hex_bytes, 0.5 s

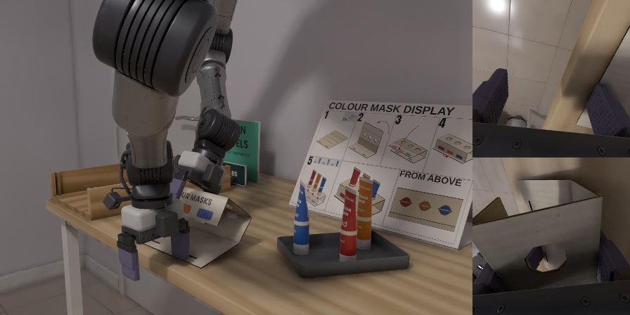R -102 256 896, -37 85 -37, 59 52 61, 82. L -139 310 744, 2 100 3, 69 -4 72, 93. Base. Camera 322, 0 17 99, 100 0 0

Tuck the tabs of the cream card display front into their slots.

8037C09363DA7FC7FD28D800800800800800800000800800800
